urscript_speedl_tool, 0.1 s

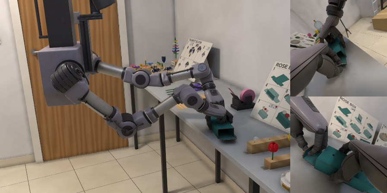R 306 593 1485, 20 95 23, 97 -22 7, 68, tips 15 5 124, 24 89 125, 5 88 125, -12 43 56, -28 40 51. L 292 593 1585, 2 100 -9, -21 10 97, 1, tips 15 -40 123, 21 -55 124, 5 -58 123, -12 -60 121, -30 -57 109. Base. Camera 1419, -2 28 96, 100 6 0

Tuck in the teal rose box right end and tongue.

speedl(in_tool([0.000, 0.000, 0.000, 0.00, 0.00, 0.00]), a=5) # right
rq_move(114) # right
set_thumb([0.000, 0.000, 0.000]) # right
set_index([0.000, 0.000, 0.000]) # right
set_middle([0.000, 0.000, 0.000]) # right
set_ring([0.000, 0.000, 0.000]) # right
set_little([0.000, 0.000, 0.000]) # right
speedl(in_tool([-0.001, -0.051, -0.065, 0.53, -0.04, 0.00]), a=5) # left
rq_move(255) # left
set_thumb([-0.004, 0.009, -0.005]) # left
set_index([0.000, 0.000, 0.000]) # left
set_middle([0.000, 0.000, 0.000]) # left
set_ring([0.000, 0.000, 0.000]) # left
set_little([0.000, 0.000, 0.000]) # left
set_base([0.000, 0.000, 0.00])
